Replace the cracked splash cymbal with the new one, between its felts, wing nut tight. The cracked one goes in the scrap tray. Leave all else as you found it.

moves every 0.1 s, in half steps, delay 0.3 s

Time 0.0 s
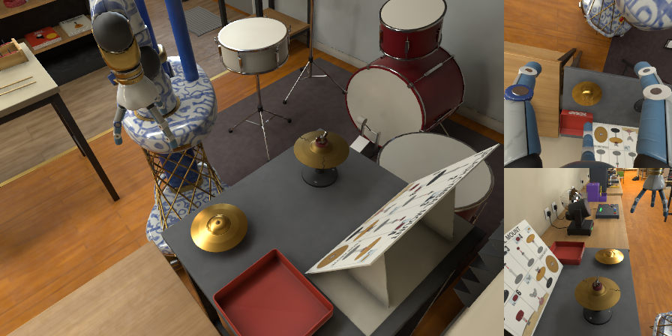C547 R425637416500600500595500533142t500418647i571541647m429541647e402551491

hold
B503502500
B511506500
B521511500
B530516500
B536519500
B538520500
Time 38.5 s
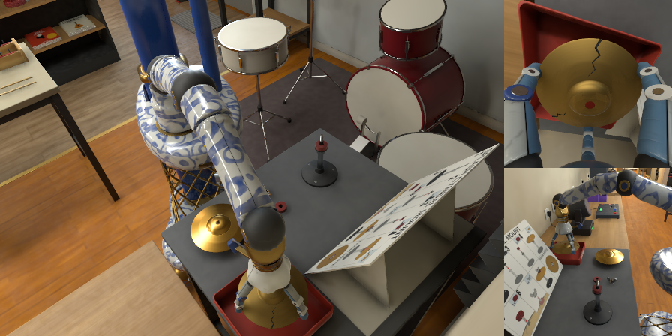C547 R492690334500600500592500539142t500422648i571541646m429541646e460605405

R499542502
R499534502
R500524500
R500512500
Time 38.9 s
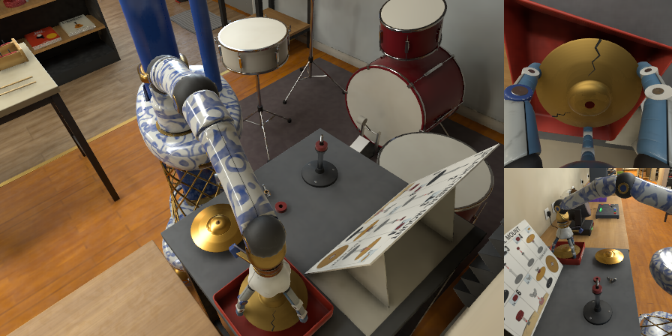C547 R492698334500600500592500539142t500422648i571541646m429541646e461607405

hold
hold
hold
R500500500t500518504i478487506m523486506
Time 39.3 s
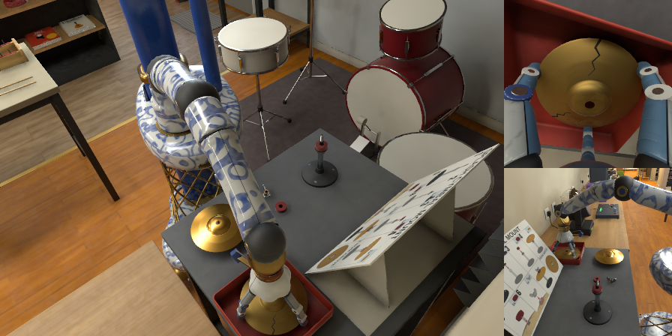C547 R492702334499600500592501539142t500422647i571541646m429540646e461610404

Rt500499500i500500501m500500501
Ri501500500m499500500
Rt500499500i501500500m499501499
Rt500499500i501500499m499500499
Rt500498500i501501499m499501499
Rt500490495i505503496m494503496
Rt500489494m495503497
Rt500490494
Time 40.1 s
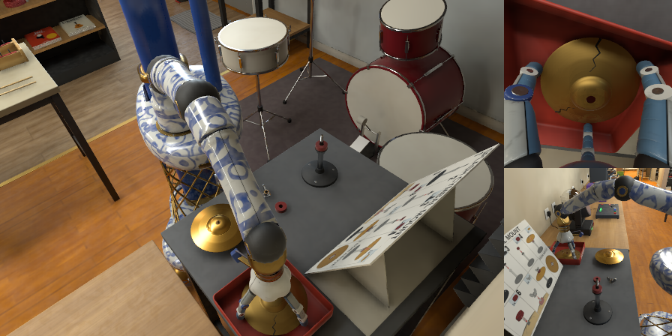C547 R492702335499600500592501539142t500420647i573541646m428542646e461610404

Rt500498498m499501499
hold
Rt500502501
hold
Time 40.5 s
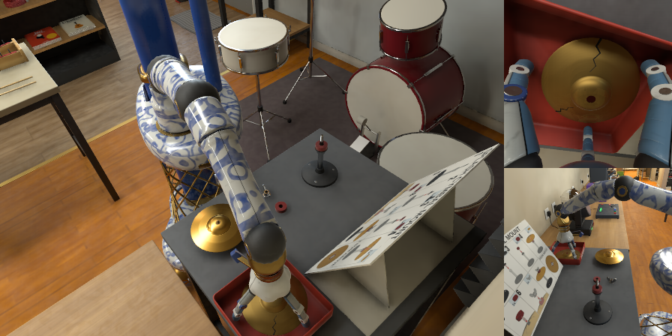C547 R492702334500600500592500539142t500409642i577544642m423544643e461610404

Rt500501501
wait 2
R500478500
R500456500
R500440500e501472513
R497434505t500497498i503502499m497502498
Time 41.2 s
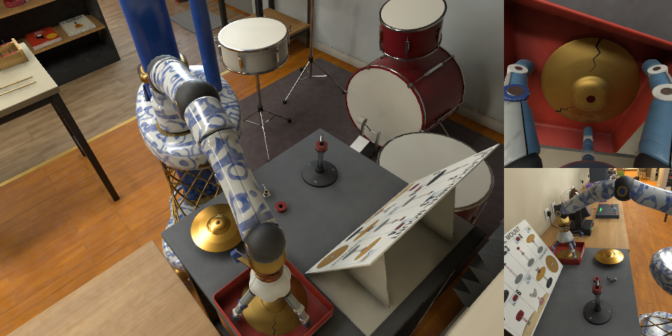C547 R492702334500600500592500539142t500411642i578544642m423545642e461610404

R481438528t500493495i505503496m494503495
R462450554
R448472574t500496497i503502497m496502497
R441492588
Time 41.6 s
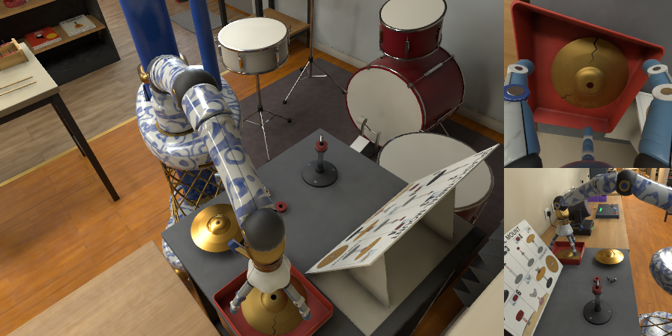C547 R492690335500600500592500539142t500410642i578545642m422545642e461603406

R438502593
R435504594
R435504594
R438504593
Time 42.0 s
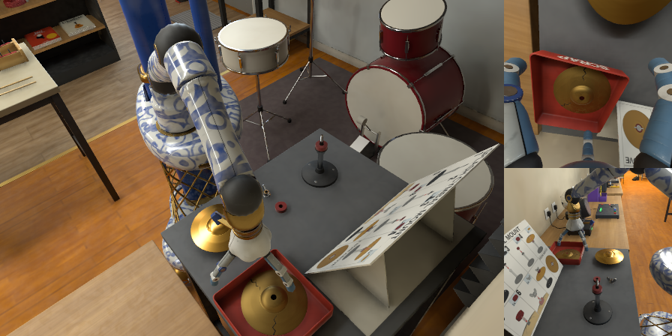C547 R484684347500600499592500539142t500404638i582547638m417548638e455582417

R440504590e475456551
R441504584
R454504565
R469504542
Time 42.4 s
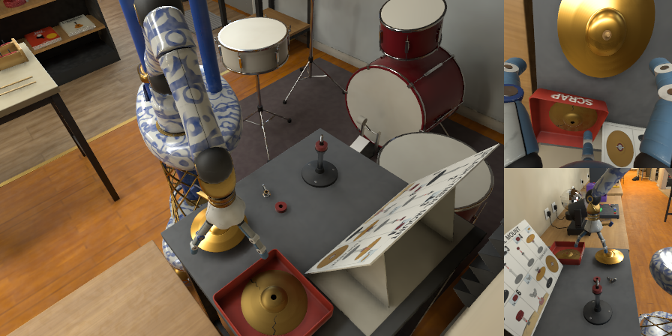C547 R468684370501600499592500538142t500404638i583548638m417548638e447569429

R487502520
hold
hold
R500500500
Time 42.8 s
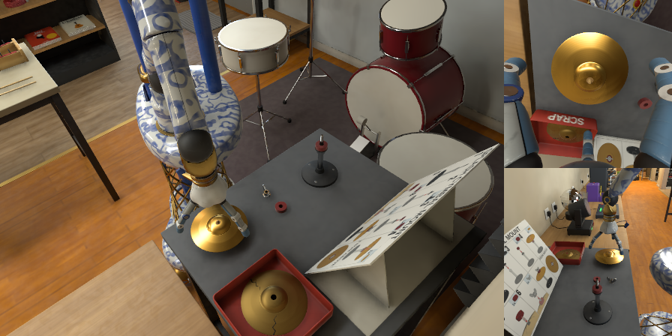C547 R458685385500600499592500538142t500404638i583548638m417548638e442562437

hold
hold
R500518500t500501501i499500501m502499501
R498538499t500508504i491495505m510494506
R498548499t500503502i498499502m502499502
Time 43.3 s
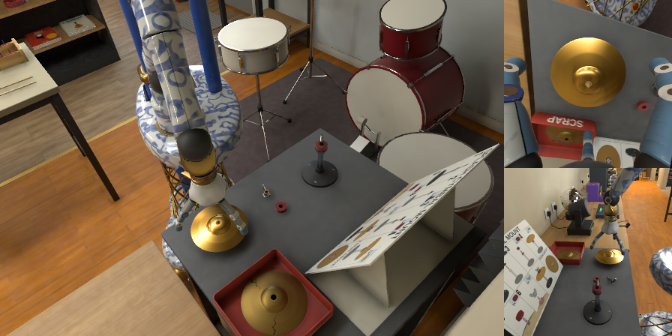C547 R458685385500600500592500538142t500404638i583548638m417548638e442562437

R500548500t500507503i492495504m508496504
R500542500t500514506i482489508m518490507
R498534499t500498500i502501499m498501499
R497520501
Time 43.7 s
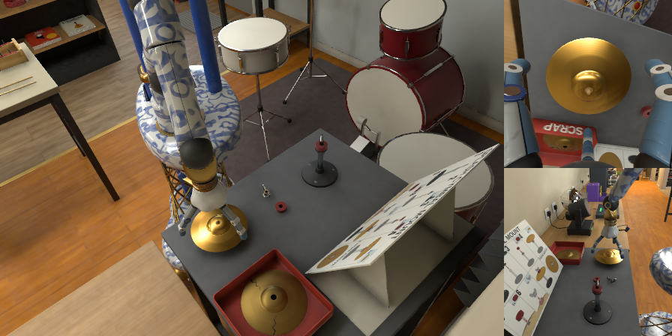C547 R458692385500600500592500539142t500409640i578545641m422545641e444565433

Rt500490496i512508494m488507494
Ri506504497m494503497
Rt500505503i498499502m502499502
Rt500511506i494496504m504498503
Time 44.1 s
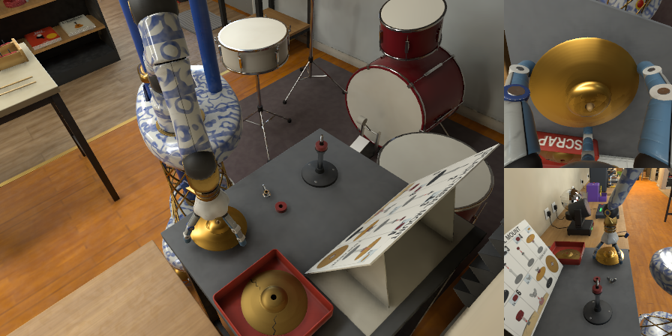C547 R458700385500600500592500538142t500410642i576543643m424544643e445569428

Rm506497504
Rt500505503i494496504m506497504
Ri495497503m505497503
Rm505497503
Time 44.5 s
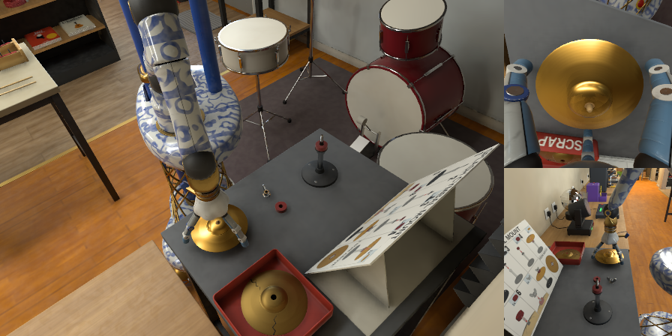C547 R458700385500600500592500539142t500411643i579546642m421545642e445569428

Rt500502501i496498502m505497502
Rt500503500i500501500m501500500
R500500500t500504500i500501500
Rt500504501i493496503m506497503
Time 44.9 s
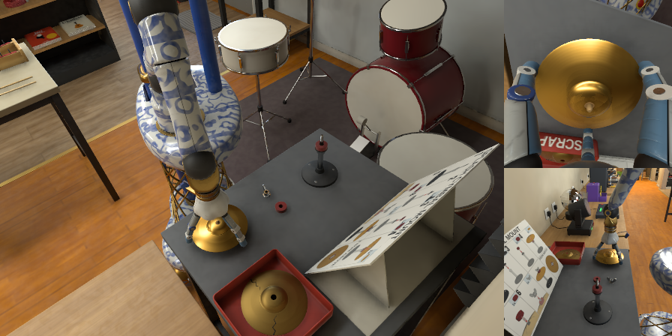C547 R458700385500600500592500539142t500417646i573542645m427542645e445569428

Rt500517504i474485507m525486507
Rt500530506i457475507m542475507
Rt500535505i452472504m548472504
Rm547473504
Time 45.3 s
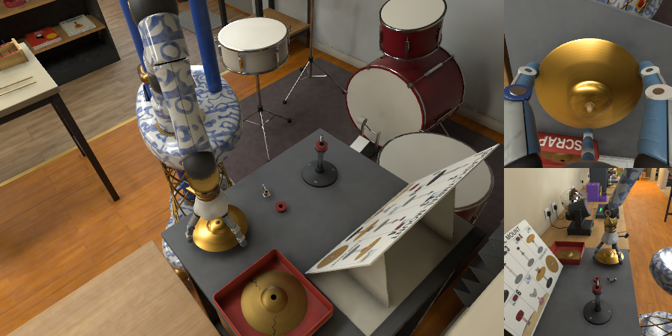C547 R458700385500600500592500539142t500420647i572542646m428542645e445569428

hold
Ri453474504
hold
R500498500
R500486500
R500468500
R502446501
R508430506
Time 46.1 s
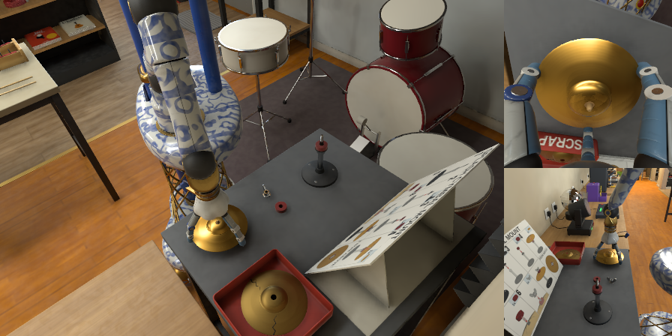C547 R458699385500600500592500539142t500421647i570541646m430541646e445569428

R533430522
R561436538
R577446550
R582454553
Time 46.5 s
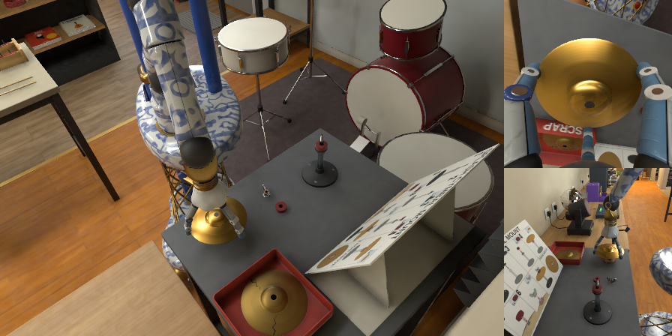C547 R459689386500600500592500538142t500421647i570541646m430541646e443563435

R583458556
R584458554
R584458554
R584458554
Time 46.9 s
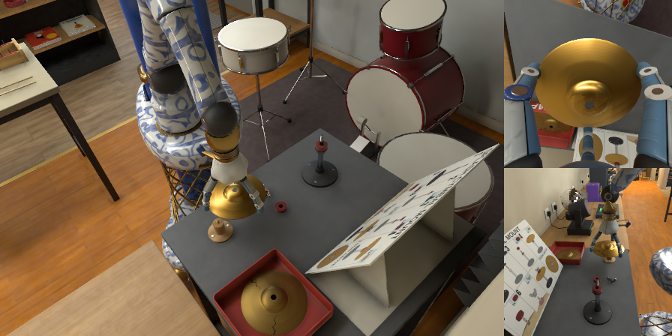C547 R474676396500600500592500538142t500421647i570541646m430541646e444558447

R583460556m547474504
R583462556
R587470556
R589482557e538510511
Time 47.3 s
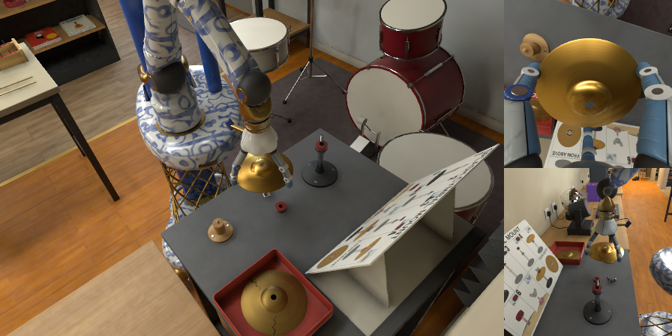C547 R493667407500600500592500538142t500421647i570541646m430541646e447556454

R590494560
R588500559
R577506550
R563514542
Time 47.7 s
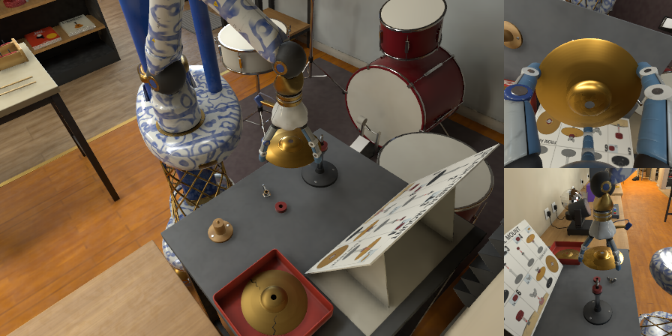C547 R512661420500600500592500538142t500422647i570541646m430541646e453557457

R542524528
R520532513
R505532503
R500528500
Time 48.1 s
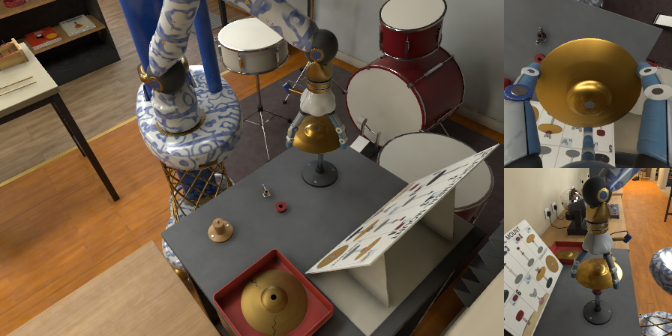C547 R528662430499600500592501538142t500422647i570541646m430541646e463562458

R498518499
hold
hold
hold
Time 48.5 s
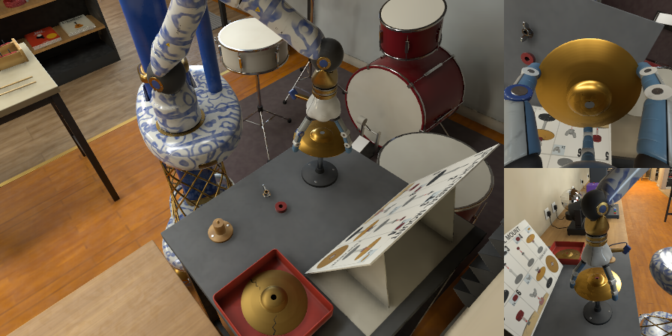C547 R532669432500600500592500538142t500422647i570541646m430541646e467564457

hold
R500504500
R499512502
R499518502
R500520500
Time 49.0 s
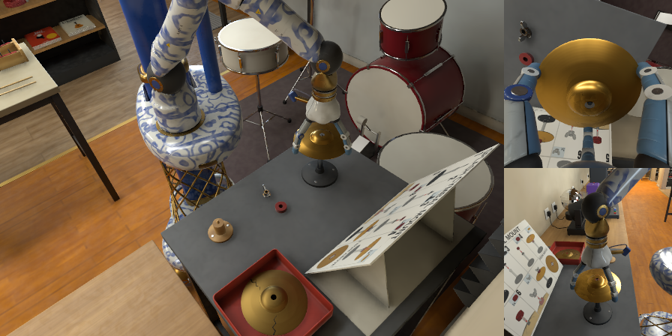C547 R532670432500600500592500538142t500422647i570541646m430541646e467564456

R498518499
R498516499i453475504m547475504
R500512500
R500510500
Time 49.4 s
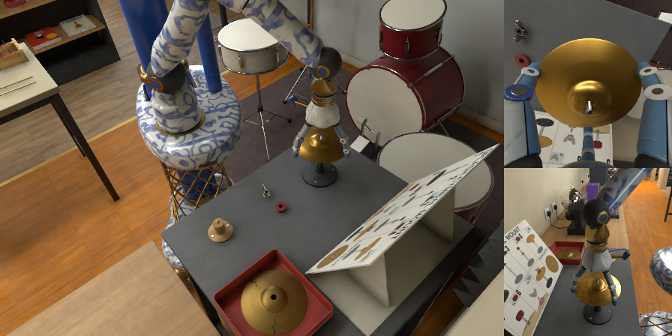C547 R532675433500600500592500538142t500422647i570541646m430541646e469566456

hold
hold
hold
R500502500
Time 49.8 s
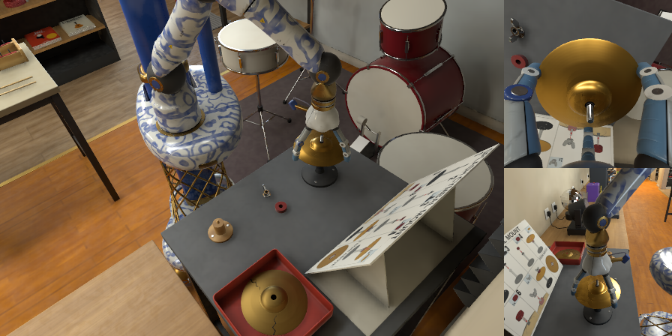C547 R532677432500600500592500538142t500422647i570541646m430541646e470567455

R500506500
R500506500
R499506502t500525505i465481506m535481506
R499504502t500508502i488494504m512494504
R500502500t500499500i501500500m499500500
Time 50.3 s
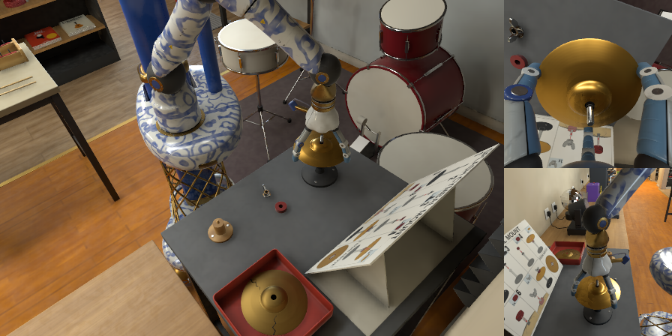C547 R532678432500600500592500538142t500422647i570541646m430541646e471567455

Rt500499500i501501500m499501500
Rt500498500i501501500m499501500
Rt500499500i501501500m499501500
Rt500494498i503502498m496502498
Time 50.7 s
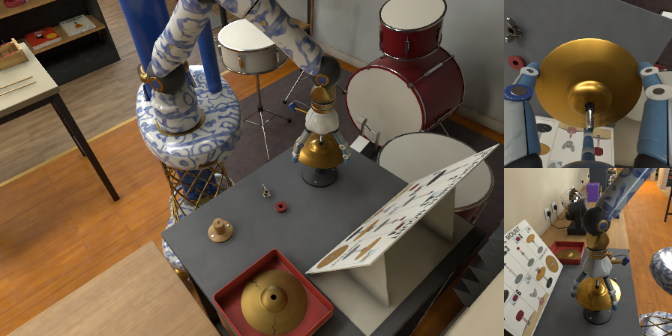C547 R532679432500600500592500538142t500420647i572542646m428542645e471567455

Rt500489494i508504494m492504495
Rt500491494i506503495m494503495
Ri504502497
Ri501500499m499500499
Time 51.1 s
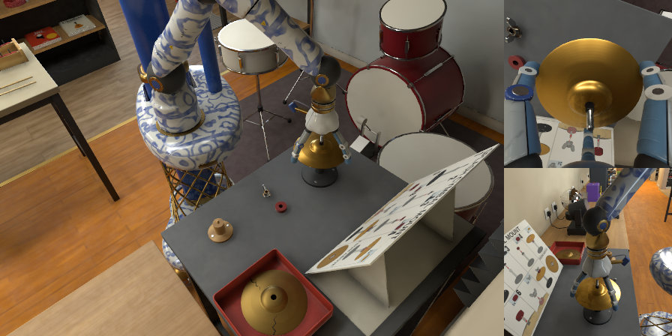C547 R532679432500600500592500538142t500416646i575544645m425544644e471567455

hold
R500498500
R500480500
R500458500
R500430500
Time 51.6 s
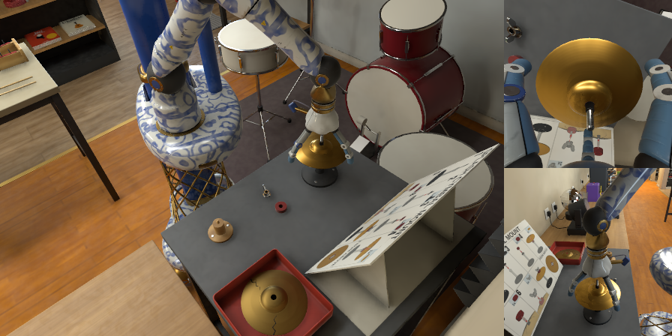C547 R532679432500600500592500538142t500408640i579546641m420546640e471567455

R495414497t500503502i498499501m503498502
R475428476t500508506i493496505m508495506
R453456452t500512506i491495506m511494506
R438482434t500511504i491495505m511494504
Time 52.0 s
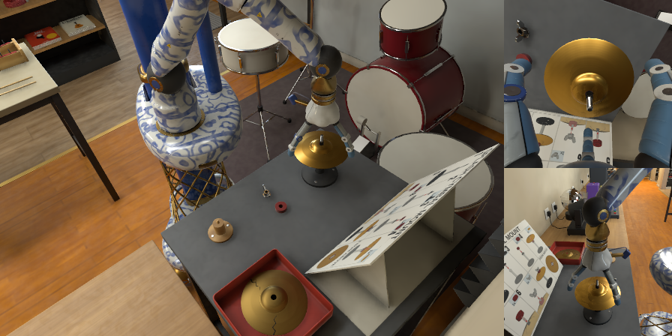C547 R532670432500600500592500538142t500408641i579546641m420546641e467564456

R428498428t500509502i490494503m511493502
R425506425t500504500i491495501m510494500
R426510424t500502500i489494500m510494500
R430526429t500503500i490494500m510495500
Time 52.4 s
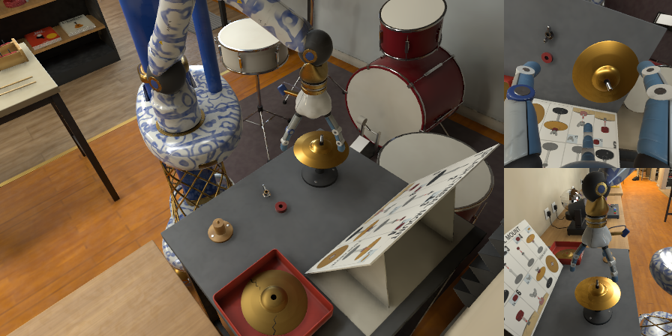C547 R523660424501600500592499538142t500419647i572542646m430541646e458560456

R438548439t500508500i490494500m510494500
R462574460t500510500i490494500m510494500e520518470
R483594482t500510500i490494500m510494500
R495598497t500509500i490494500m510494500
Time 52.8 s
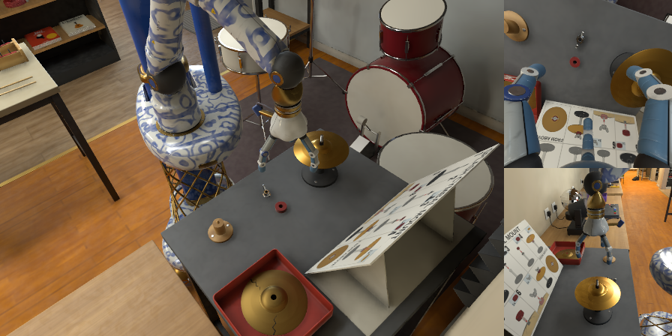C547 R507663408501600500592499539124t500424647i559534647m442533647e452559452

R500592500t500508500i490494500m510494500
R501572503t500508500i490494500m510494500
R501546503t500509500i490494500m510494500
R501522503t500510500i490494500m510494500
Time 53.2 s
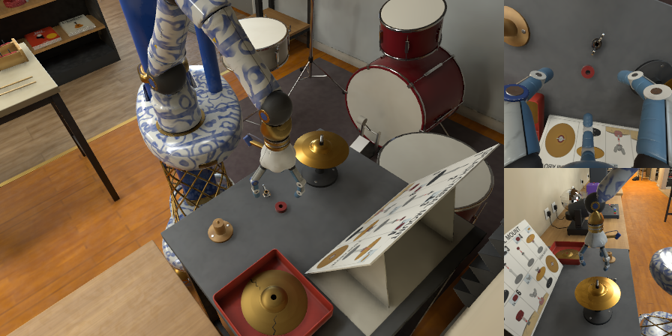C547 R501682402500600501592500539099t500436647i548528647m454526647e458564444

Rt500510500i491495500m505498500
Rt500510500i495497500m504498500
Rt500511500i496498500
Rt500512500
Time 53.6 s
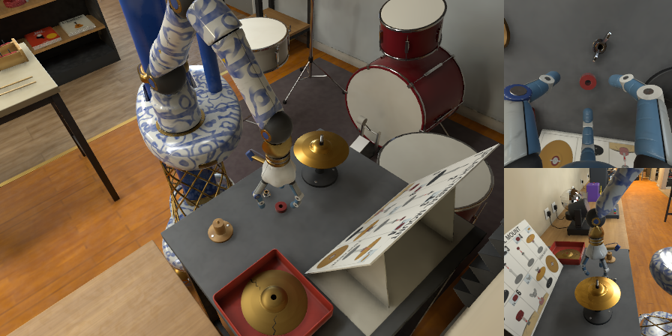C547 R501693402500600500592500539074t500447647i537521647m465520647e463569440

Rt500507498i489494497m511494497
Rt500502500i499500500m501499500
Rt500502500i501501500
R500502500i501500501m499500501
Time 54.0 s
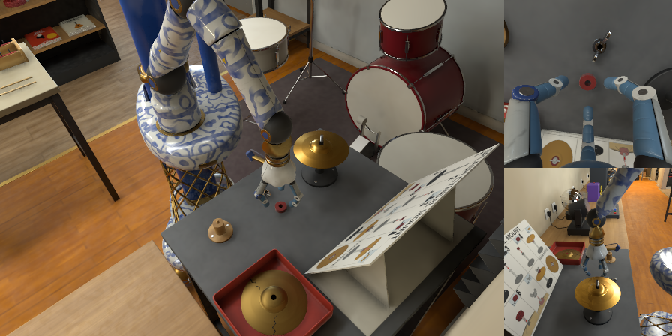C547 R501693402500600500592500538058t500460647i531518647m469518647e463569440

R498512499t500505500
R499522497t500501500i499499500m501499500
R498530499t500505499i495497499m506497499
R498536499t500502500i499500500m501500500
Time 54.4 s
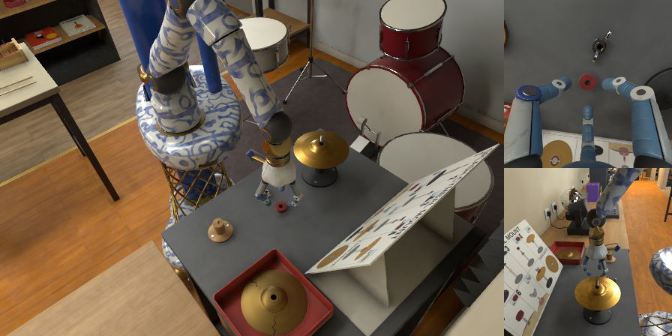C547 R501693402500600500592500539052t500464647i529517646m471516647e463569440

R498532499t500503499i497498499m503498499
R500524500t500501500i501501500m498501500
hold
R500502500i502501501m498501501
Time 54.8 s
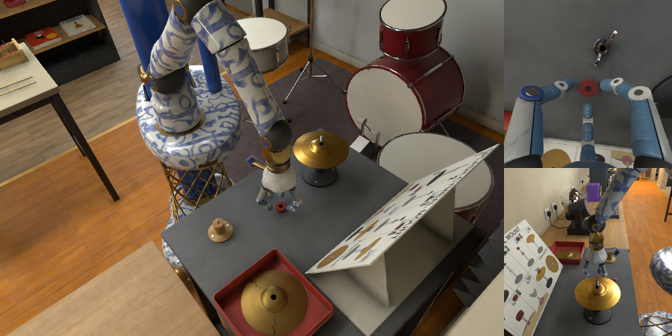C547 R501700402500600500592500539043t500469646i525514646m475514646e466572437

hold
Rt500504501i497498501m503498501
Rt500504500i496498500m504498500
Rt500505500m504498500
Rt500506500i495497500m505497500
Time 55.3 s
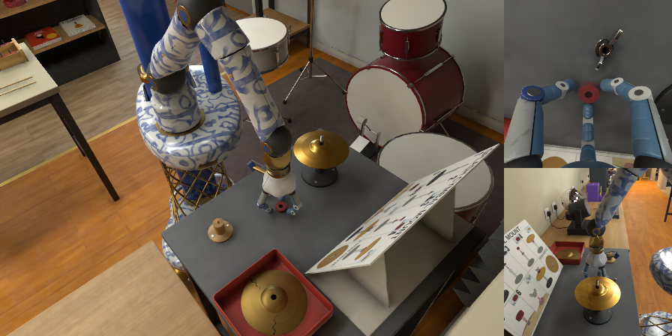C547 R501703402500600500592500539044t500469646i526515646m474515646e467574435

Ri496497500
Rt500505500i496498500m504498500
Rt500505500i495497500m505497500
Rt500501500i495497500m501500500
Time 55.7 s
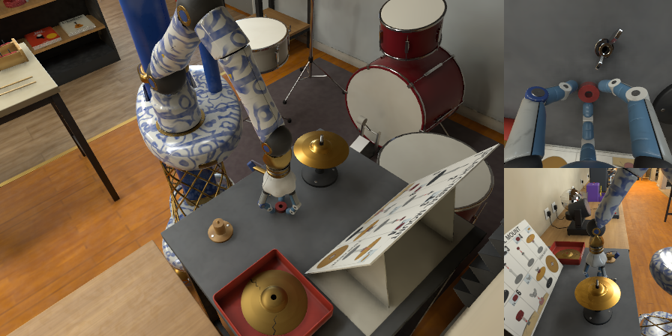C547 R501702402500600500592500539035t500475647i522513647m478513646e467574435

Ri495497500
Rt500504498i497498498m504497498
Rt500509497i493496496m510494496
Rt500512495i488493493m515492493
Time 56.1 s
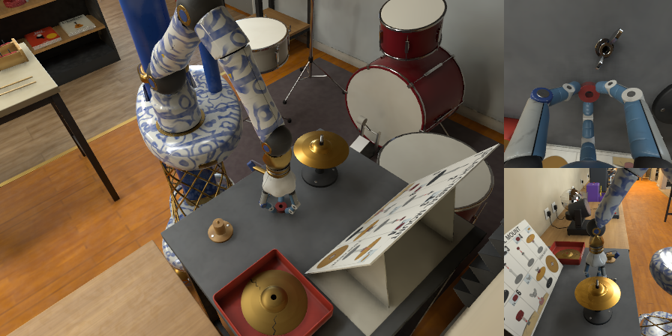C547 R501702402500600500592500538028t500478647i518511647m480512647e467574435

Rt500512495
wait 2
R500482500
R500460500
R499432502
